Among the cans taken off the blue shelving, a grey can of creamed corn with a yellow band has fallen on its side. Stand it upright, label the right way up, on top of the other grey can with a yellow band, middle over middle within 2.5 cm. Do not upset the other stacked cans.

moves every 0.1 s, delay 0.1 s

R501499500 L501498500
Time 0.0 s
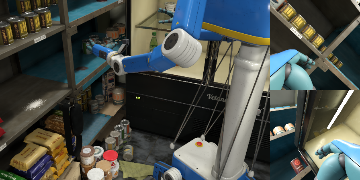C530 R540610674401485500506461592096t515488623i521606624m504606625e649610605 L465611554500500600600508500096t515512623i521394624m504394625e537578453

B500500505
B501502518
B502503535
B504505550
B504506561
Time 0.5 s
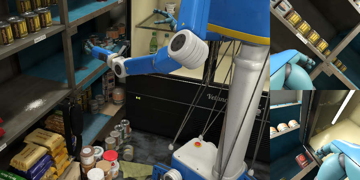C530 R533610670401485495501461592096t515488623i521606624m504606625e645610607 L464611547495500600600508505096t515512623i521394624m504394625e541578449

L500500499 B504507567
B504506566
B504505560
B503504549
B502503534
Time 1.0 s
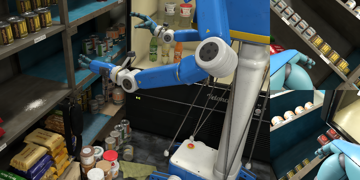C530 R498610646406485470478461590096t515488623i521606624m504606625e624610614 L462611510470500595595507530096t515512623i521394624m504394625e560578436

B501501516
hold
hold
hold
hold
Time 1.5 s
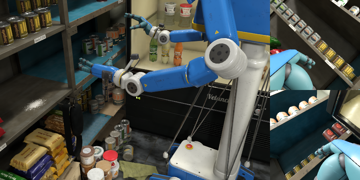C530 R493610642407485466474461589096t515488623i521606624m504606625e619610615 L463611504466500594594507534096t515512623i521394624m504394625e566578434

hold
hold
R501500500 L501500500
R502503501e500504500 L501502501e500504500
R502506501e500508500 L502506501e500508500
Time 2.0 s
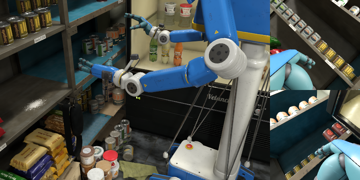C530 R493610642407485466474461588096t515488623i521606624m504606625e619610615 L463611504466500594594507534096t515512623i521394624m504394625e566578434

R501510501e500512500 L502509501e501512500
R501513500e500515500 L501512500e501515500
R501517500e500518500 L501516500e500518500
R501519500e500521500 L501520500e500520500
R501522501e499522500 L501522500e499522500
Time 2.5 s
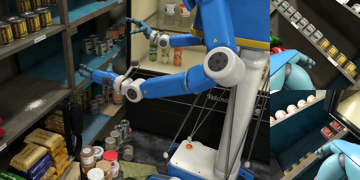C530 R493618642407485466474461589096t515488623i521606624m504606625e619616615 L463618504466500594594507534096t515512623i521394624m504394625e566584434

R501525501e499522500 L501525500e499524501
R501526501e499522501 L501525501e499524501
R501524500e499522501 L501523501e499523501
R501521500e500522500 L501520501e500522500
R501520500e501522500 L501520500e500522500
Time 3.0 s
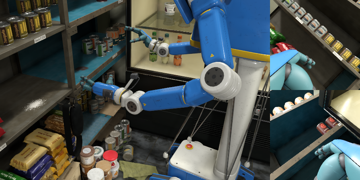C530 R493630642407485466474461589096t515488623i521606624m504606625e618627615 L463631504466500594594507534096t515512623i521394624m504394625e566596434

R501519500e501522500 L501519500e500522500
R502520501e500522500 L501520500e500521500
R502520501e501522499 L502519500e500521500
R501521500e500522500 L501520500e500521500
R501520500e500522500 L501519500e500522500
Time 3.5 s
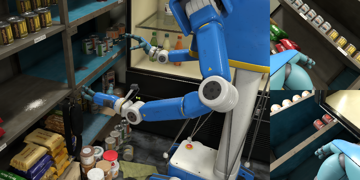C530 R493641642407485466474461589096t515488623i521606624m504606625e618638615 L463642504466500594594507534096t515512623i521394624m504394625e566607434

R501521500e500522500 L501521501e500523500
R501520501e500522500 L501520501e500522500
R501522500e500522500 L501522501e500523500
R501521500e500522500 L501520500e500522500
R501520500e500522500 L501520500e500522500
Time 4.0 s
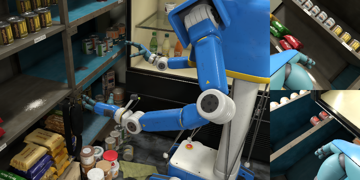C530 R493653642407485466474461589096t515488623i521606624m504606625e618650615 L463654504466500594594507534096t515512623i521394624m504394625e565618434

R501519501e500522500 L501519500e500521500
R501520501e500522500 L501519500e500521500
R501520500e500522500 L501519500e500521500
R501522500e500522500 L501521501e500522500
R501521500e500522500 L501521501e500523500
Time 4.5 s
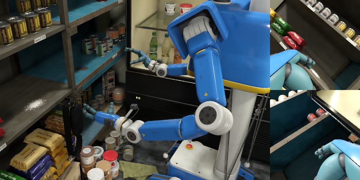C530 R493663642407485466474461589096t515488623i521606624m504606625e618661615 L463664504466500594594507534096t515512623i521394624m504394625e566629434

R501520501e500522500 L501520500e500522500
R501519500e501522500 L501519500e501521500
R501521500e500522500 L502521500e500522500
R501522500e500522500 L501522500e500523500
R501521501e500522500 L501521500e500522500
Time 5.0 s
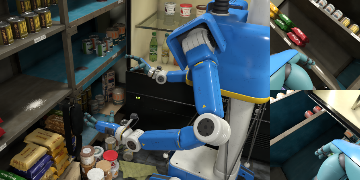C530 R493675642407485466474461589096t515488623i521606624m504606625e618672615 L463676504466500594594507534096t515512623i521394624m504394625e566641434

R501521501e500522500 L501520501e500522500
R501521500e500522500 L501520501e500522500
R501521500e500522500 L501520500e500522500
R501520500e500522500 L501520500e500522500
R501520500e500522500 L501519500e500522500
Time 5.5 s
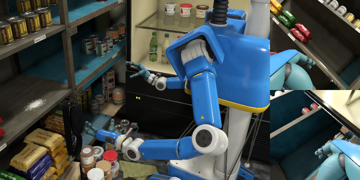C530 R493687642407485466474461589096t515488623i521606624m504606625e618683615 L463688504466500594594507534096t515512623i521394624m504394625e566652434

R501520500e500522500 L501520500e500522500
R501521500e500522500 L501520500e500522500
R501521501e500522500 L501521500e500522500
R501521501e500522500 L501520501e500522500
R501520500e500522500 L501520501e500522500
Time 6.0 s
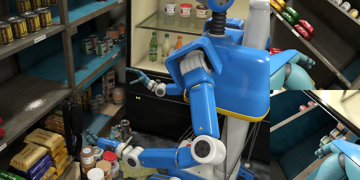C530 R493698642407485466474461589096t515488623i521606624m504606625e618694615 L463699504466500594594507534096t515512623i521394624m504394625e566663434

R501520500e500522500 L501520501e500522500
R501519500e501522500 L500519500e500521500
R501516501e501522500 L500516500e501520499
R501512500e501519500 L501512500e502517498
R501509500e501514500 L501509500e501512499
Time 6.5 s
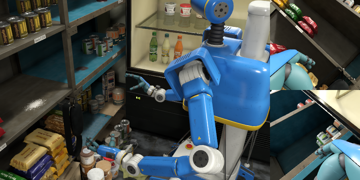C530 R493707642407485466474461588096t515488623i521606624m504606625e619706615 L463708504466500594594507534096t515512623i521394624m504394625e566674434

R501506500e500507500 L501505500e500507500
hold
hold
R500499500
hold
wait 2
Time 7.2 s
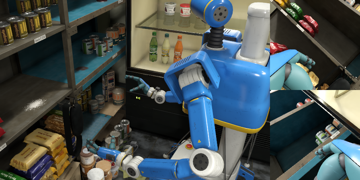C530 R493710642407485466474461589096t515488623i521606624m504606625e619709615 L463711504466500594594507534096t515512623i521394624m504394625e566678434

R501500500 L501500500
R501503500e500505500 L501503500e500505500
R501509500e500511500 L501509500e500510500
R501515501e500517500 L501514500e500516500
R501519501e500520500 L501519500e500520500
R501523500e499522500 L500523501e499523501
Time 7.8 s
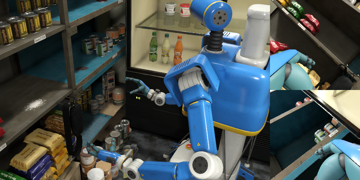C530 R493715642407485466474461589096t515488623i521606624m504606625e619713615 L463716504466500594594507534096t515512623i521394624m504394625e566681434

R500526500e498522500 L500526501e498524502
R500524500e499521500 L501523500e499523501
R501521500e500521500 L501521500e500522500
R501520500e500522500 L501519500e500522500
R501521501e500522500 L500520500e500522500
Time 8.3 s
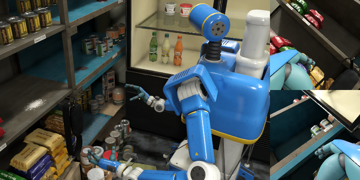C530 R493727642407485466474461589096t515488623i521606624m504606625e618724615 L463728504466500594594507534096t515512623i521394624m504394625e566693434

R500522501e500522501 L500521500e499522500
R501520500e500522500 L500520500e500522500
R501520500e500522500 L501520500e500521500
R501519500e500522500 L501519500e500521500
R500521500e500522500 L501520501e500522500
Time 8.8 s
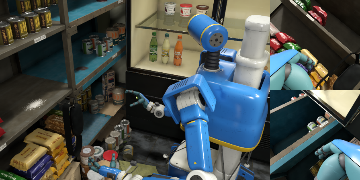C530 R493739642407485466474461589096t515488623i521606624m504606625e618735615 L463740504466500594594507534096t515512623i521394624m504394625e566704434

R500521500e500522500 L500520501e500522500
R501522500e500522500 L501521500e500522500
R501521500e500522500 L501521500e500522500
R501520500e500522500 L501520500e500522500
R500520500e500522500 L500520500e500522500
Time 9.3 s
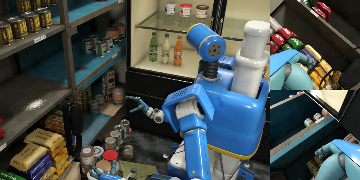C530 R493750642407485466474461588096t515488623i521606624m504606625e618746615 L463751504466500594594507534096t515512623i521394624m504394625e566715434

R500520500e500522500 L500520500e500522500
R500520500e500522500 L500520500e500522500
R501520501e500522500 L501519500e500522500
R501518501e501522500 L501517500e501521499
R501514500e502521500 L501513500e502519498
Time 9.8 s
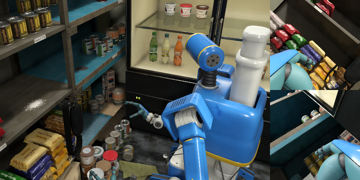C530 R493760642407485466474461588096t515488623i521606624m504606625e618758615 L463761504466500594594507534096t515512623i521394624m504394625e566726434

R500507500e501514500 L500507500e501512499
hold
hold
R501500500
hold
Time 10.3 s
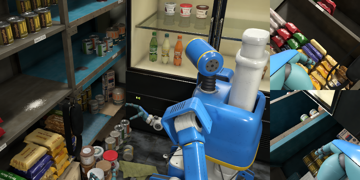C530 R493764642407485466474461589096t515488623i521606624m504606625e619764615 L463765504466500594594507534096t515512623i521394624m504394625e566732433

hold
R501500500502500498500t500502501i500498501m500498500
R502501499505499496500t500504501
R503504498509498493500t500515504i500491503m500495501
R504509496513497489500t500502501i500498501m500497500
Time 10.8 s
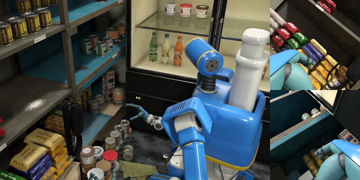C530 R494764641407490465472458586096t515491624i521604625m504605625e620763615 L463765504466500594594507534096t515512623i521394624m504394625e566732434

R505512495515497488500t500499500
R506515495515497488500
R506517495515497488500t500497499
R506519494516497487500
R506521493516497487500
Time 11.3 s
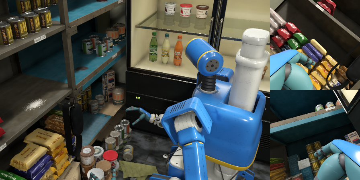C530 R496773639410520462457445572094t515492624i521601626m504602625e626761622 L463765504466500594594507534096t515512623i521394624m504394625e566732434

R506523494515498488500
R506525494515497488500
R505526493515497488500
R505527493515497487500
R505528493515497487500
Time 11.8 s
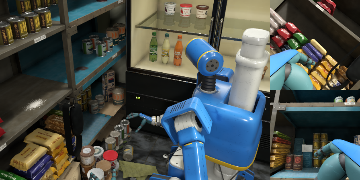C530 R499788635419549467441439554095t515492624i521601626m504602625e630758627 L463765504466500594594507534096t515512623i521394624m504394625e566732434

R504528494515497487500
R504529494515497487500
R503529494516497488500
R503528494516497488500
R502528494515497487500
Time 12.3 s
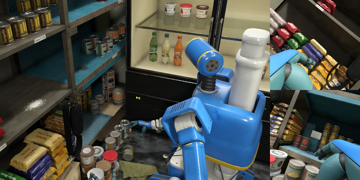C530 R501804633434573480426442534095t515492624i521601626m504602625e629757629 L463765504466500594594507534096t515512623i521394624m504394625e566732434

R501527495515498487500
R500527496515498487500
R500526496515497488500
R499524497515497487500
R498523497515497487500
